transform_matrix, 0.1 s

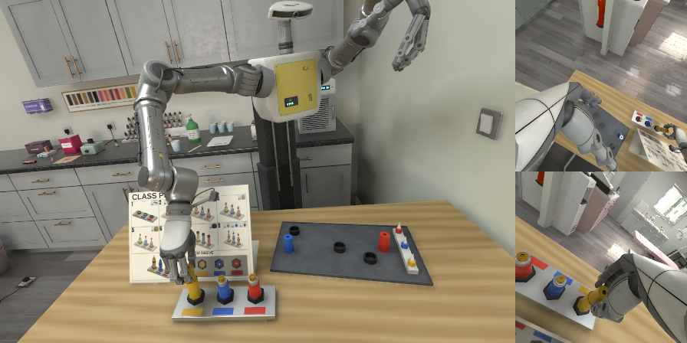R 552 -682 114, -1 0 -100, 82 -58 -1, 29, tips 15 28 134, 26 73 135, 7 73 135, -11 43 71. L 693 -204 586, -42 -54 -73, -79 -17 59, 104, tips 9 10 133, 25 -112 135, 6 -113 135, -11 -113 131. Base. Camera 1109 -708 593, -83 38 -40, 46 88 -12
right matrix: 0.576 0.817 -0.012 0.552 0.818 -0.576 -0.003 -0.682 -0.009 -0.008 -1.000 0.114; gripper: 0.029; thumb: 0.015 0.028 0.134; index: 0.026 0.073 0.135; middle: 0.007 0.073 0.135; ring: -0.011 0.043 0.071
left matrix: 0.438 -0.792 -0.425 0.693 -0.827 -0.170 -0.536 -0.204 0.353 0.586 -0.729 0.586; gripper: 0.104; thumb: 0.009 0.010 0.133; index: 0.025 -0.112 0.135; middle: 0.006 -0.113 0.135; ring: -0.011 -0.113 0.131
base: 0.000 0.000 0.000

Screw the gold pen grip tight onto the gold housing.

right matrix: 0.561 0.828 -0.004 0.553 0.828 -0.561 0.002 -0.685 0.000 -0.004 -1.000 0.115; gripper: 0.030; thumb: 0.015 0.027 0.134; ring: -0.011 0.044 0.070
left matrix: 0.438 -0.792 -0.425 0.694 -0.827 -0.170 -0.537 -0.204 0.353 0.587 -0.729 0.586
